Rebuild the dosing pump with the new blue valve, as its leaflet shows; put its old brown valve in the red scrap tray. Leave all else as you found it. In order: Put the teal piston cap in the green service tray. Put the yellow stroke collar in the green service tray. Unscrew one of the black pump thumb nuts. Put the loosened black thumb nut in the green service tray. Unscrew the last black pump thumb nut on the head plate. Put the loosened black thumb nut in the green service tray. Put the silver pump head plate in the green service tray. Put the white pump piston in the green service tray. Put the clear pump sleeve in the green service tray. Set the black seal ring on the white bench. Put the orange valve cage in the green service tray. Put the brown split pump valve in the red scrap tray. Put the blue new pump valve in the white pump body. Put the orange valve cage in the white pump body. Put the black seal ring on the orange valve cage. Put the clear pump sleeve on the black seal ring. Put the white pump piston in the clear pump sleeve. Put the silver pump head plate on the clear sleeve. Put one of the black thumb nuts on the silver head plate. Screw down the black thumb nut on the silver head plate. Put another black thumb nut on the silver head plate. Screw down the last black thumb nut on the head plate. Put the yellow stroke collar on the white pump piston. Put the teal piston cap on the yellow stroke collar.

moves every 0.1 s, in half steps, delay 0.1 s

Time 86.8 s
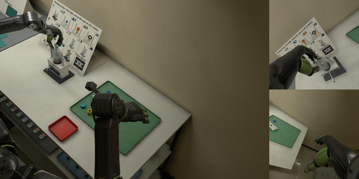C547 R518697391501600500576500565096t515488623i521606624m504606625r487607622l472604602e502701321 L424750550500600500435500424022t515471624i524435625m506434625r490459565l478461559e335715509

Lt500499500i499500500m500501500r500500501l501500501
L498498498t500497500i500504500m500504500
Lt499499501m500504501
L498500498t499498501
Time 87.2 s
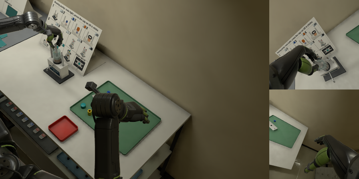C547 R518697391501600500576500565096t515488623i521606624m504606625r487607622l472604602e502701321 L424750550500600500435500424014t515468624i524439625m506439625r490459566l479461560e335715509

Lt500497500i500504500m500505500
Lt500496500i500504500m500505500
Lt500495500i500505500m500505500
Lt500496500i500505500m500505500
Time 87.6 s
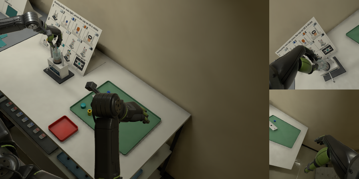C547 R518697391501600500576500565096t515488623i521606624m504606625r487607622l472604602e502701321 L424750550500600500435500424007t515465624i524443625m506444626r490459566l479461560e335715509

Lt500501500i500505500m500501500
Lt500496498i499501499m500502498
Lt501490497i499502499m500504498r500500498l500500498
Lt501488496i499502498r500500497
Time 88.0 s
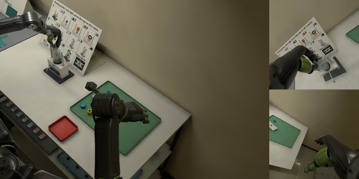C547 R518697391501600500576500565096t515488623i521606624m504606625r487607622l472604602e502701321 L424750550500600500435500424005t515464624i524444625m506445625r490459566l479461559e335715509

Lt501491498l501500497
Lm499504498r500500497
Lr500500497l501500497
L500494498i499504499
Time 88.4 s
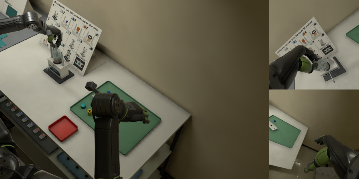C547 R518697391501600500576500565096t515488623i521606624m504606625r487607622l472604602e502701321 L424750550500600500435500424004t515463624i524444625m506445625r490460562l479461556e335715509

L500478498r500500497l500500498
L500460498t500492497i499505498m500504498l500500498
L498448498t500491497i499506498m500505498r500499497l500500498e506482503
L498444498i499507498r500499497l500499498e510480501
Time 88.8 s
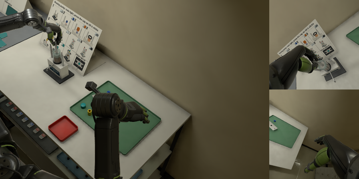C547 R518697391501600500576500565096t515488623i521606624m504606625r487607622l472604602e502701321 L424743550500600500435500424003t515463624i524444625m506445625r490460559l479461553e336713509

L500442498t501489497m500506498e514478503
L500442496r500499498l500499499e512484503
L501434494500504500500l500499499
L507436487500508500500r500499499
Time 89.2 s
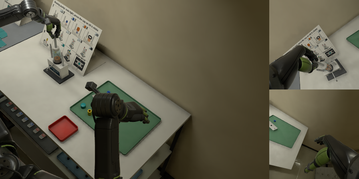C547 R518697391501600500576500565096t515488623i521606624m504606625r487607622l472604602e502701321 L425729550500600500433500426003t515463624i524444626m506446626r490458556l478459551e339708510

L528456461500512500500
L550480433500516500500
L560500420500516500500
L564514417500516500500e535498505
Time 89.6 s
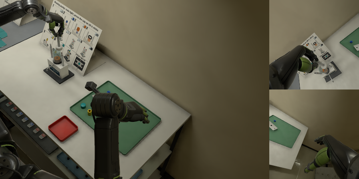C547 R518697391501600500576500565096t515488623i521606624m504606625r487607622l472604602e502701320 L434725538500600500426500432003t515463624i524444626m506446626r490458556l478459551e345707511

L562522417500516500500
L560524418500516500500
L560528420500516500500
L560530420500516500500
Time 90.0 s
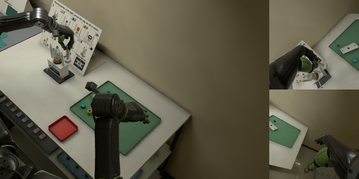C547 R518697391501600500576500565096t515488623i521606624m504606625r487607622l472604602e502701321 L450732518500600500418500443003t515463624i524444626m506446626r490458556l478459551e355708512

L559534422500514500500
L559538422500514498500e556506496
L557542422500516498500
L555542424500516500500
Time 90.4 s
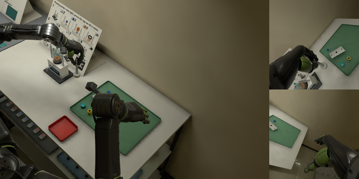C547 R518697390500600500576500565096t515488623i521606624m504606625r487607622l472604602e502702321 L461740503500600501412500452003t515463624i524444626m506446626r490458556l478459551e367710511

L555544426498514500500
L555548428498514500500
L553550430500514498500
L553552430500514498500
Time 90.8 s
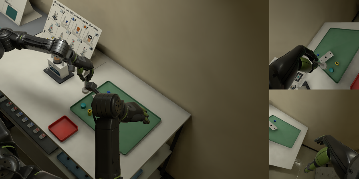C547 R518697390501600500576500565096t515488623i521606624m504606625r487607622l472604602e502701321 L474751486500600500408500462003t515463624i524444626m506446626r490458556l478459551e381715508

L551556431500514500500e560526476
L550558433500514500500e560526472
L544564437500514498500e550530473
L537572448500514498500
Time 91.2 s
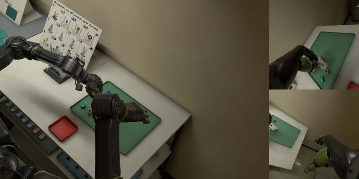C547 R518697390501600500576500565096t515488623i521606624m504606625r487607622l472604602e502701321 L485765471499600500404499472003t515463624i524444626m506446626r490458556l478459551e394721502

L521568470500510498500
L505562489500506498500i498507497m500505497r499499500l500499500
L498544500
L496526502
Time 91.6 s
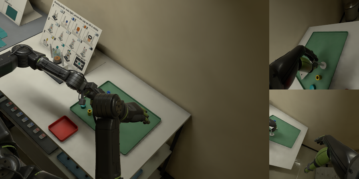C547 R518697390501600500576500565096t515488623i521606624m504606625r487607622l472604602e502701321 L489779467500600500403500477003t515463625i524444625m507446625r490457556l478458551e396729500

hold
L496504500
hold
hold
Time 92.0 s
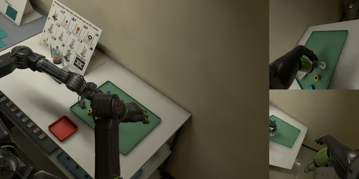C547 R518697390501600500576500565096t515488623i521606624m504606625r487607622l472604602e502701321 L489779467501600500403501477003t515463625i524445625m507446625r490457556l478458551e396730500

L496502502t500492497i498505498m500503499
L496500502t500497499i499502499m500501499
Lt500501500i500499500m500499500
L496498502t500503500i501497500m500497500
Lt500505500i500495500m500495500
L496492500t500516500i500483500m500481500r500501502l501502503
